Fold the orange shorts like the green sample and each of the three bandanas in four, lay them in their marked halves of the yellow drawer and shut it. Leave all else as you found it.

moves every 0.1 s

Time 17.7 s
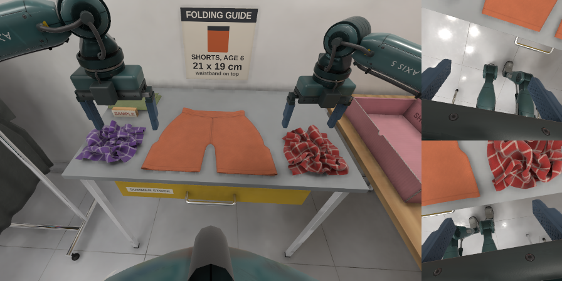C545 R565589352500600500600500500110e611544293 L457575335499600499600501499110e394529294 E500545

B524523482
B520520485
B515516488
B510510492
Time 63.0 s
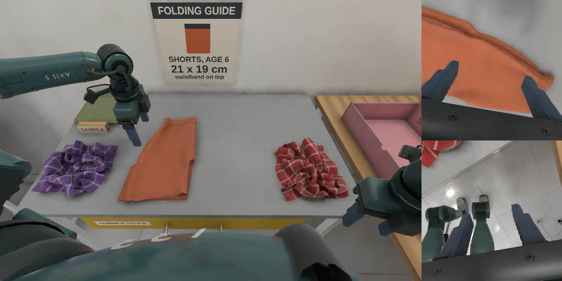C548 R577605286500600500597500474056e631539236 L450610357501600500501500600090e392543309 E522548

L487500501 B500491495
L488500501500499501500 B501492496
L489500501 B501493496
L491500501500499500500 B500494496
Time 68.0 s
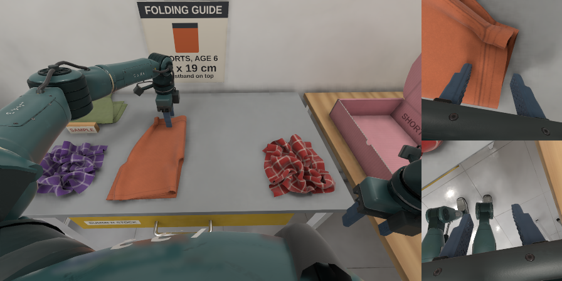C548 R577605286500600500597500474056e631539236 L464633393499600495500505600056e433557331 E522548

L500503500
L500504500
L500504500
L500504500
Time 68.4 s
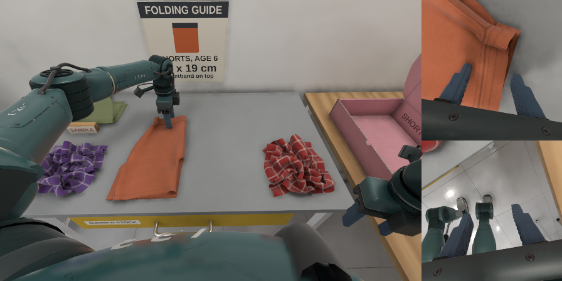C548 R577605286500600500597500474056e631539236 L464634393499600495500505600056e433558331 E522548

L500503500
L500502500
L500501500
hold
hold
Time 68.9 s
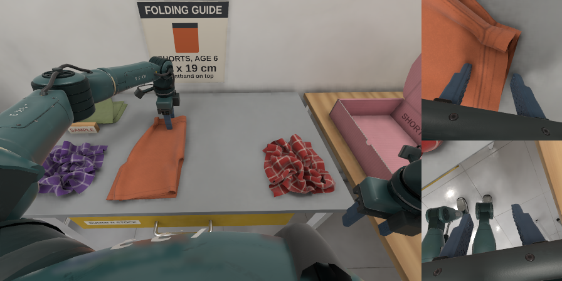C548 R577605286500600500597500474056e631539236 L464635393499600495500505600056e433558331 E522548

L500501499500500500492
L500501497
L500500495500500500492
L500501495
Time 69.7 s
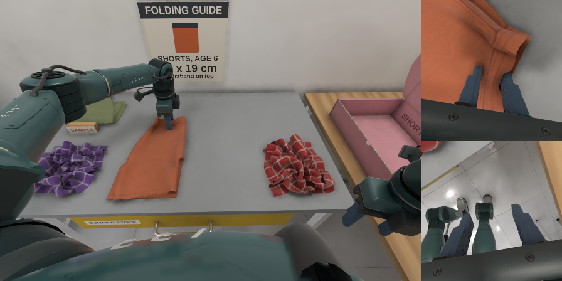C548 R577605287500600500597500474056e631540236 L464635390499600495500505600027e429558330 E522548

L499503496500500500492
hold
L500504499500500500492
hold
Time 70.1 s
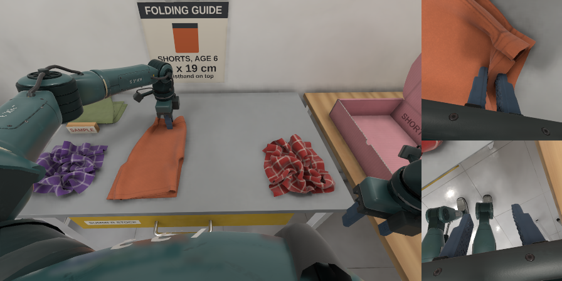C548 R577605287500600500597500474056e631540236 L464635389500600495500505600013e428558330 E522548

L500504500500500500495
hold
L500504501500500500496
hold
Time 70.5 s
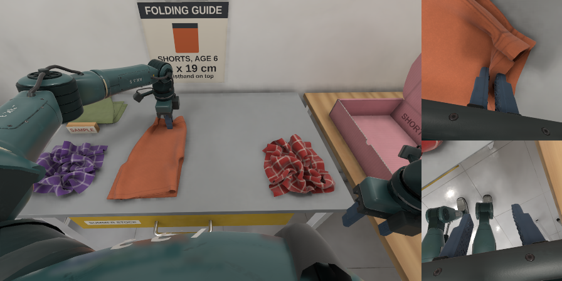C548 R577605287500600500597500474056e631540236 L464635389500600494500506600010e428558330 E522548

L500504501500500500496
hold
hold
L500498500
L500495499502500500500
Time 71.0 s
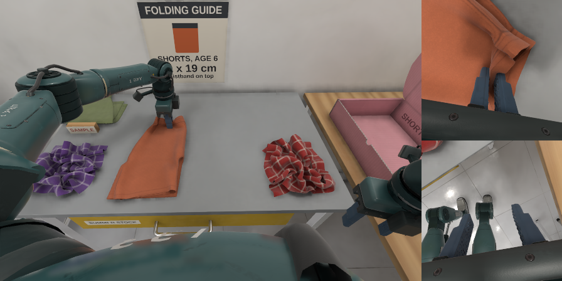C548 R577605287500600500597500474056e631539236 L464634388500600494500506600009e428558330 E522548

L500490497503500500497
L499485496503500500497
L500481494503500500497
L500480492503499499500
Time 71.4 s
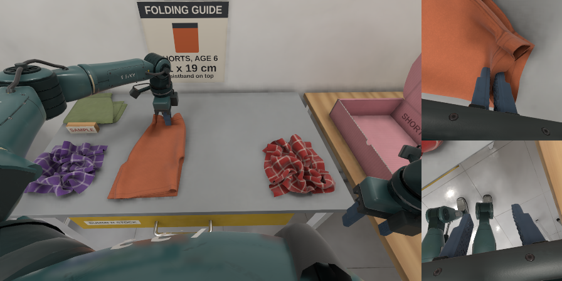C548 R577605286500600500597500474056e631539236 L464628386500600499500501600007e422555328 E522548

L500480491
L500481490502500500500
L501482488502500500500
L500482486502500500500
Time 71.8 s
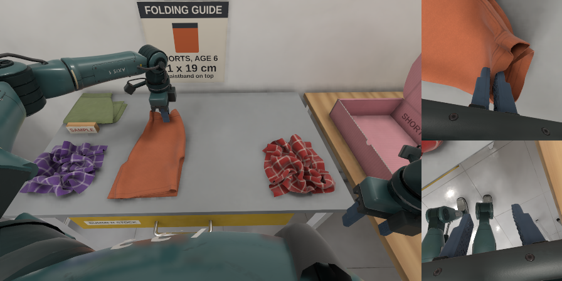C548 R577605286500600500597500474056e631539236 L464621382500600502499498600007e415551326 E522548

L500482485502500500500
L500484484502500500500
L500485483502500500500
L500486482
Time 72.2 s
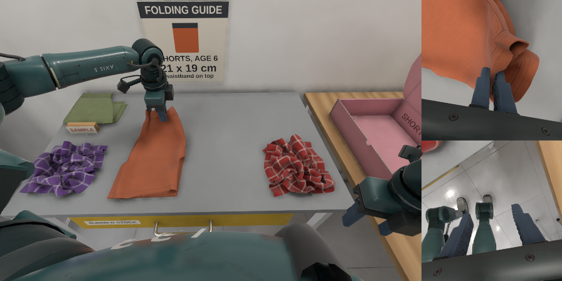C548 R577605286500600500597500474056e631539236 L464613374500600506499494600007e408548322 E522548

L501488481501500500500
L501490481502500500500
L500491481503500500500
L500492481503500500500
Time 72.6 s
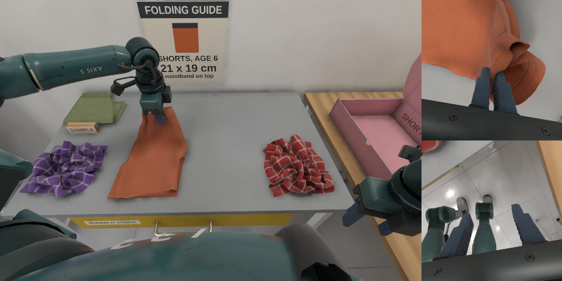C548 R577605286500600500597500474056e631539236 L464609366500600509499491600007e403546319 E522548

L500493480503500500500
L501494480503500500500
L501494479503500500500
L500495478503500500500
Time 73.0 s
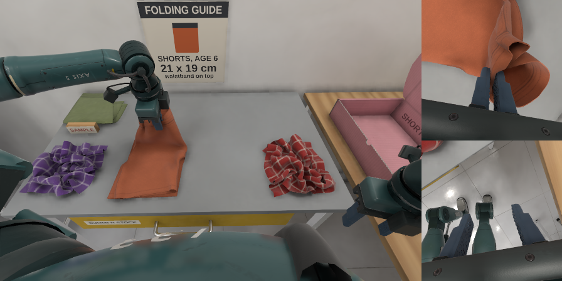C548 R577605286500600500597500474056e631539236 L464606358500599514499486599007e398545315 E522548

L500496479503500500500
L500498480502500500500
L500499485502500500500
L500500489
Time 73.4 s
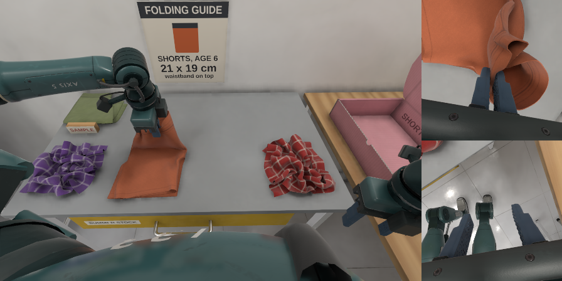C548 R577605286500600500597500474056e631539236 L464605350500598518499482598007e395544312 E522548

L500500494
hold
hold
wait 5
L501500501 B500500501
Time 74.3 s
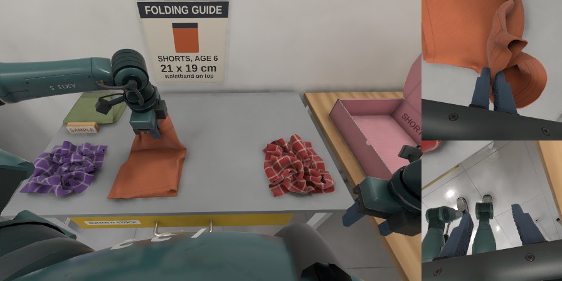C548 R577605286500600500597500474056e631539236 L464605349500598517499483598007e394544311 E522548

L502500502500501500500 B500499503
L503500503 B499497505
L503499504501502500500 B498496507
L505499505501502500500 B498495509
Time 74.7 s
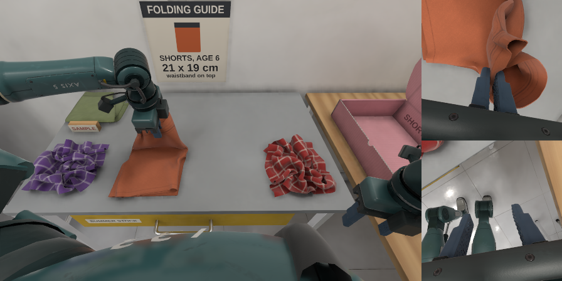C548 R577605286500600500597500474056e631539236 L465605350500598517501483598007e395545312 E522548

L506499507500502500500 B498494511
L507500508500503500500 B498493514
L508500509500503500500 B498493515
L508500509500503500500 B497492517
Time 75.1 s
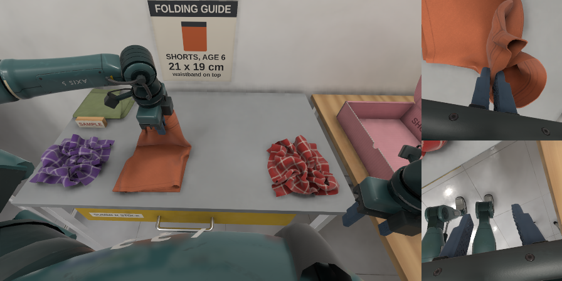C548 R577605287500600500597500474056e631539236 L468605354501598517505483598007e398545315 E522548

L509500510500504500500e509499508 B497491518
L511499510501504500500e511499509 B497490520
L512499511501504500500e511499509 B497490521
L512500512500504500500 B496489522
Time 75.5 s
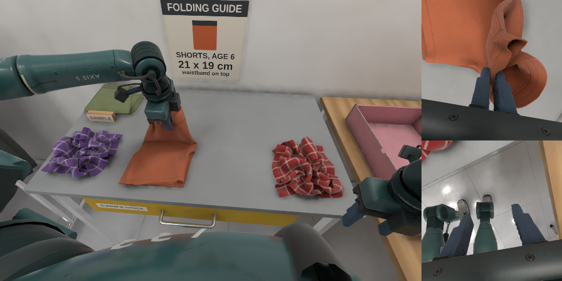C548 R577606286500600500597500474056e631540236 L473605358502598518510482598007e402545318 E522548

L512500512500505500500 B496488523
L514499512501505500500 B496488524
L514499513501505500500 B496488524
L514500513500505499500 B496488524
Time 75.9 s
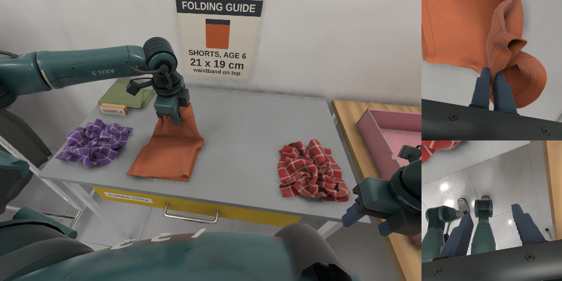C548 R577606286500600500597500474056e631540236 L478605363503598517517482597007e408546322 E522548

L514500512500505499500 B496488524
L515500511501505500500 B496488524
L515499511501505500500 B496488524
L514499510500505500500 B496488524
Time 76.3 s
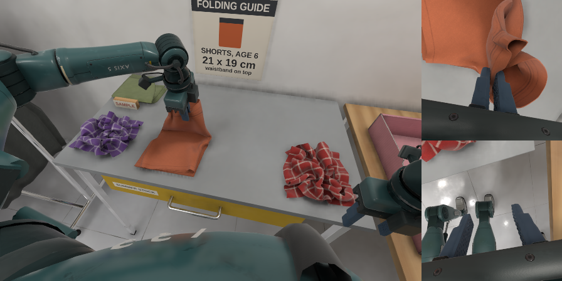C548 R577606286500600500597500474056e631540236 L485605368504598517524482595007e414546326 E522548

L514499510500504500500 B496489523
L514500509500504500500 B497489521
L513500509501504500500 B497490520
L512500508501504500500 B497491519
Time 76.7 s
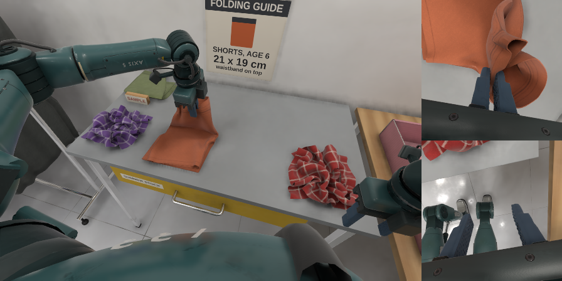C548 R577606286500600500597500474056e631540236 L490605372505598517530482594007e420547329 E522548

L511500507500503500500 B497491518
L510500506500503499500 B497492516
L510499505500503500500 B497493515
L508500505500503500500 B498494513
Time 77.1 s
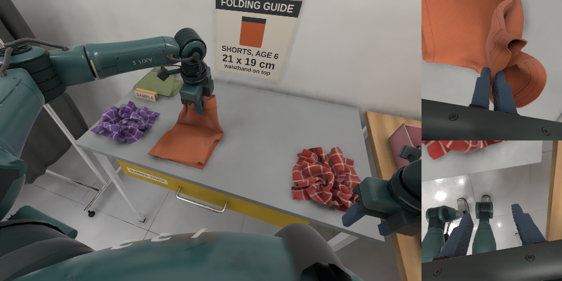C548 R577606287500600500597500474056e631540236 L495605375506598516535483592007e424547330 E522548

L507500504 B499494511
L506500503501501500500 B499495508
L505500502501501500500 B499497506
L502500501500501500500 B499498504
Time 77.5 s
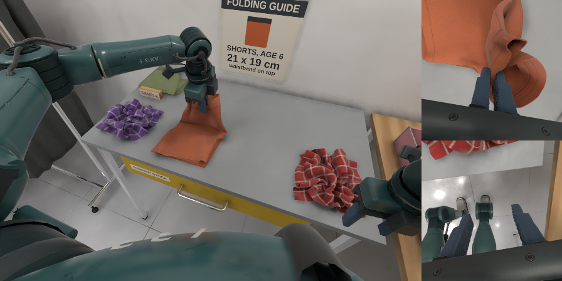C548 R577606287500600500597500474056e631540236 L497605376506598517537482591007e427547331 E522548

L500500501
hold
hold
hold
hold
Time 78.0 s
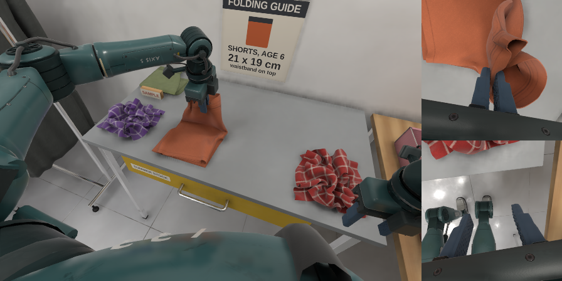C548 R577606286500600500597500474056e631540236 L498605376506598516537483591007e428547331 E522548

L499501496501500499500
L497502492503500499500
L495503488505500498500
L494504485505500498500
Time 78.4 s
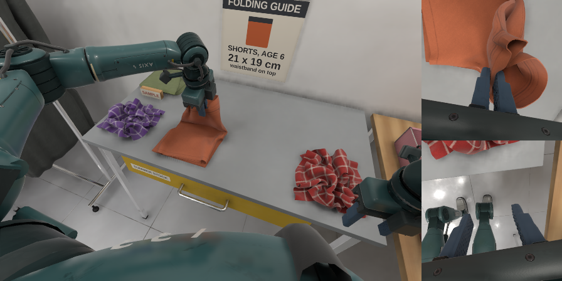C548 R577606286500600500597500474056e631540236 L496606372509597521537477590007e424548330 E522548

L492506482506500498500
L492508481507500497500
L492509481507500497500
L493509482507499497500
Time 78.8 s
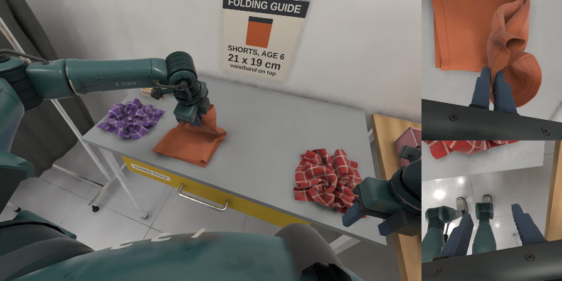C548 R577606286500600500597500474056e631540236 L493609366512595529536468588007e415549326 E522548

L493510483507499497500
L493510484507500497500
L494511484507500498497
L494512484506500498500
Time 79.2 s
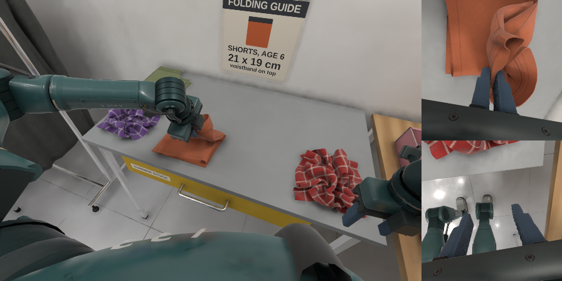C548 R577606286500600500597500474056e631540236 L490614357516590540534457584007e409551322 E522548

L494513485506500498500
L493514486506500497500
L494516486506500497500
L494516486506500498500
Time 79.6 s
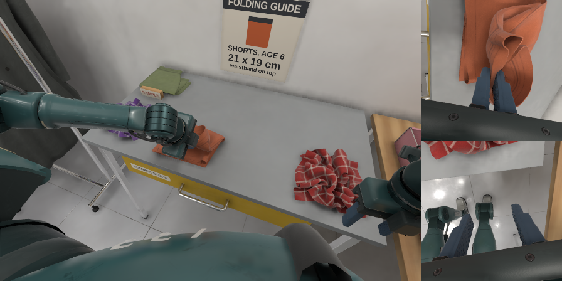C548 R577606286500600500597500474056e631540236 L487620351519586548532449580007e404555318 E522548

L496516487506500498500
L496515489506500498500
L496512492505500498500
L498509494
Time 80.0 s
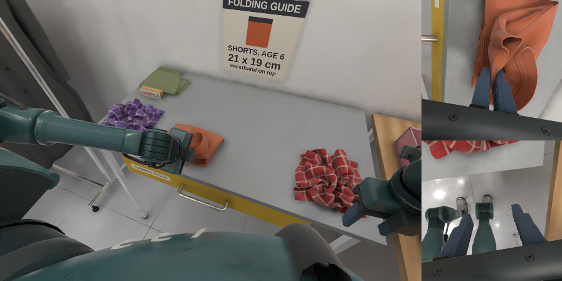C548 R577606286500600500597500474056e631540236 L486626347522581554530442576007e402558315 E522548

L499505497
L500501499501500500500
L500500500
hold
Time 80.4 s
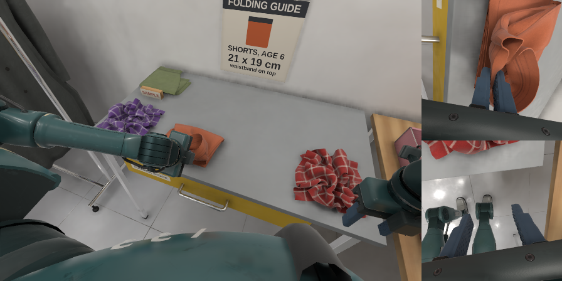C548 R577606286500600500597500474056e631540236 L486627347522581555530441575007e402559315 E522548

hold
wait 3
L499502498499500500500
L498505495
L497507494498500501500
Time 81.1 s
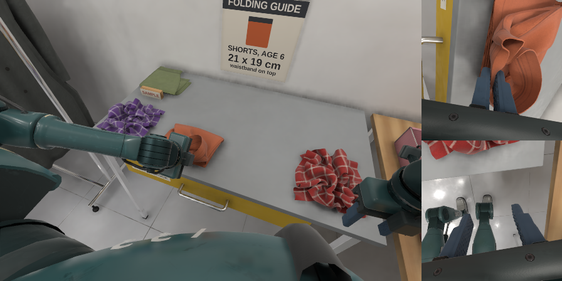C548 R577606286500600500597500474056e631540236 L485628345522582553530442576007e402559314 E522548

L497507494498501501500
hold
hold
hold
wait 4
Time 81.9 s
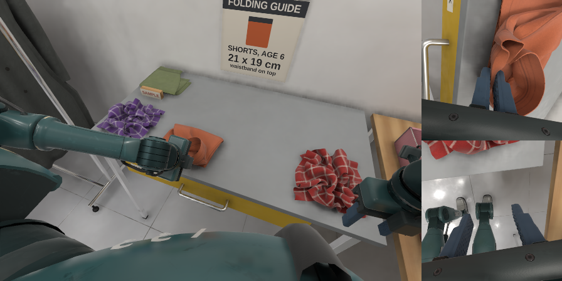C548 R577606286500600500597500474056e631540236 L485629344521583552531444577007e401559314 E522548

L499501497497500501519
L499502495494499502500
L498502492492499503500
L497503489490500504500e503494505
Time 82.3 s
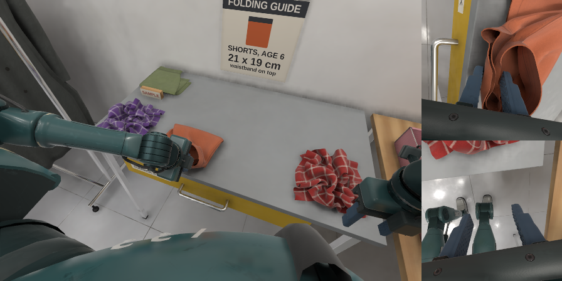C548 R577606286500600500597500474056e631540236 L484630341518588544532452582026e402559315 E522548

L495502487490500504500
L494502486490500504500
L493501484490500504500
L494501484490500504500
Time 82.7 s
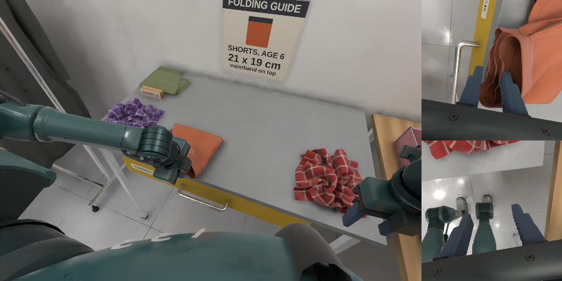C548 R577605286500600500597500474056e631539236 L481631335512594531535467588026e402557316 E522548

L494501485490500504500
L495501486490500504500
L494498486490500504500
L494495486491500503500
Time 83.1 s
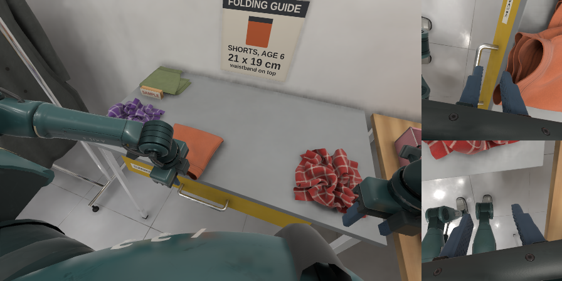C548 R577605286500600500597500474056e631539236 L479630329507598517537482591026e402556316 E522548

L493492487493500503500
L493489489493500503500
L494487493494500503500
L496487497495500502500
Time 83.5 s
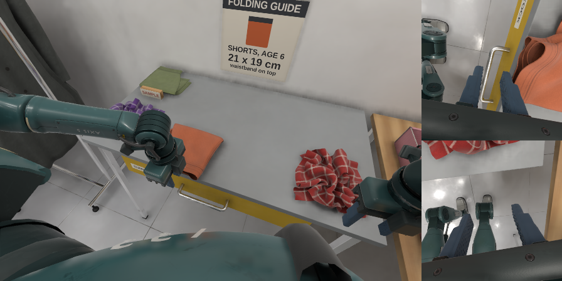C548 R577605286500600500597500474056e631539236 L476625325503600508537492593026e401553316 E522548

L496487499496500501500
L497487501497500501500
L497486502498500501500
L498486503498500501500
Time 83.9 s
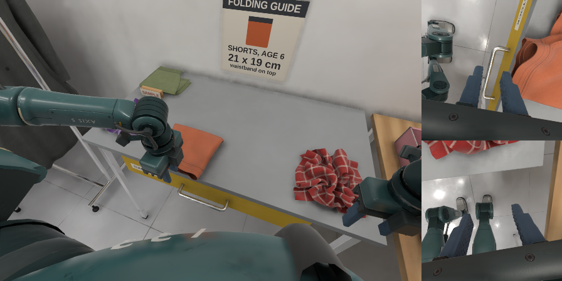C548 R577605286500600500597500474056e631539236 L475620326502600504537496593026e400551315 E522548

L498485504498500501500
L498484505498500501500
L498485506498500501500
L499486507
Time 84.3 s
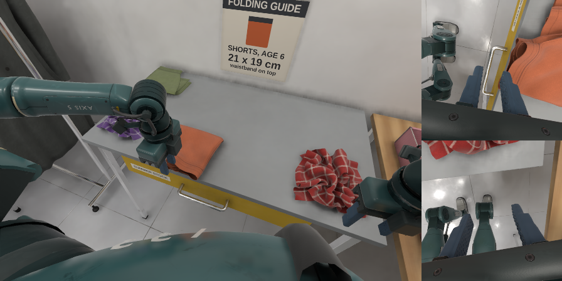C548 R577605286500600500597500474056e631539236 L474613328500600501537499593026e400549316 E522548

L499489507499500500500
L499492505
L500496503499500500500
hold
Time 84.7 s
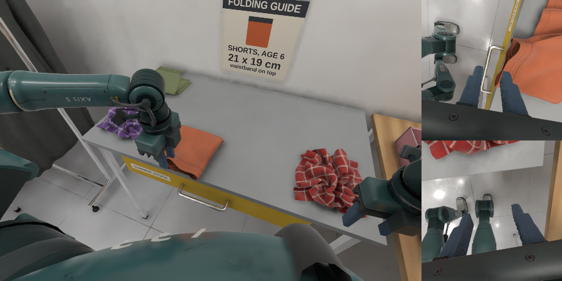C548 R577605286500600500597500474056e631539236 L474610330500600500537500593026e400547316 E522548

hold
hold
B504499498
B516496491
B531492482
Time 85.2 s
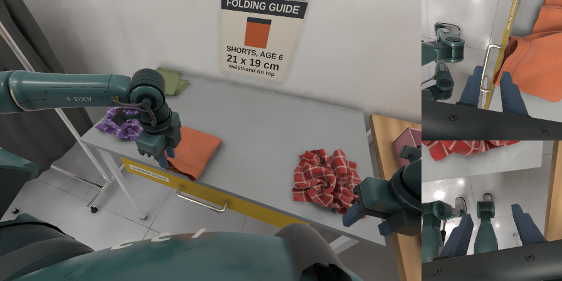C548 R577605287501600500597500474056e632540236 L474610330501600500537500593026e400547317 E522548

B543488475
L501500501 B547487473
B543488475
B531492482
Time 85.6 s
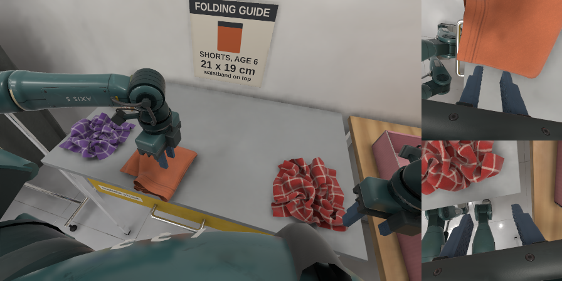C548 R577606286500600500597500474056e631539235 L474610330500600500537500593026e399547315 E522548

B514496492
hold
hold
hold
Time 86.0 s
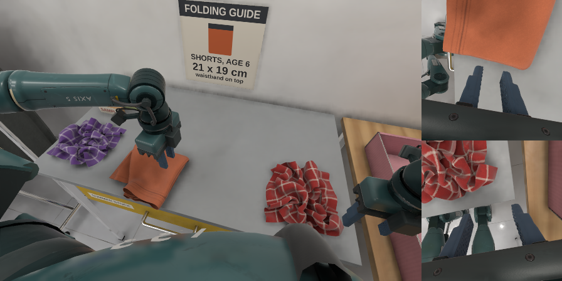C548 R577605287500600500597500474056e632540236 L474610330500600500537500593026e400547316 E522548

L501501501
hold
hold
E499500
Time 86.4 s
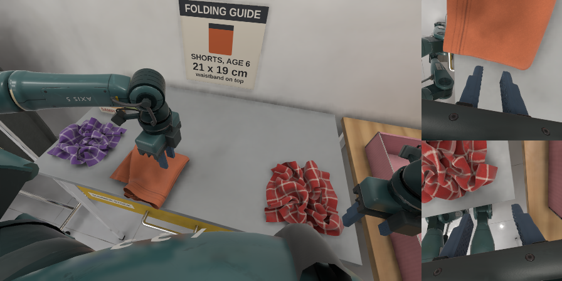C548 R577605287500600500597500474056e631539236 L474610330500600500537500593026e400547316 E522548

E484502
E458504
E431506
E419507
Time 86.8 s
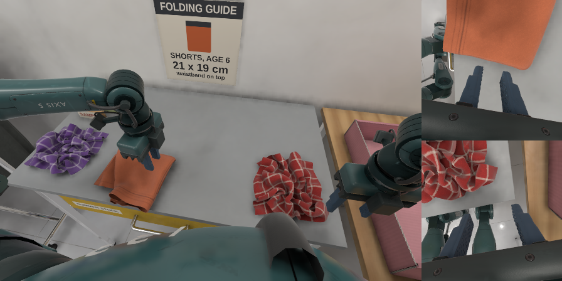C549 R569605296500600500599500487056e630539253 L461610325500600500524500597026e389547301 E514549

E429506
hold
hold
hold
